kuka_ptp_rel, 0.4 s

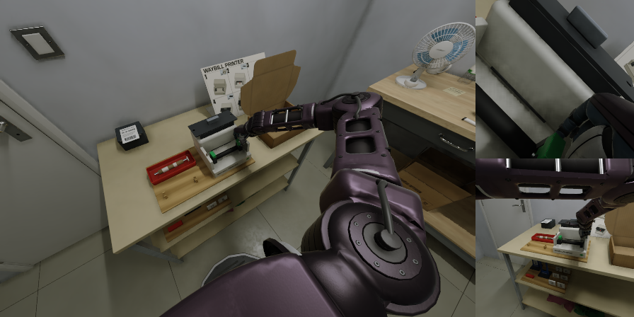R joints 86 62 -116 93 54 -30 48, 537 -298 100, 2 0 -100, 99 14 2, 10, tips 13 28 102, 12 63 104, 6 37 53, -9 36 47, -18 35 43. Torso joints 715. Camera 108 -39 629, 53 -31 -79, -50 -86 0

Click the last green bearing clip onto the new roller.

PTP_REL {A1 1.78, A2 1.18, A3 0.19, A4 1.88, A5 1.26, A6 -1.66, A7 -1.15}
GRIP(0.0)
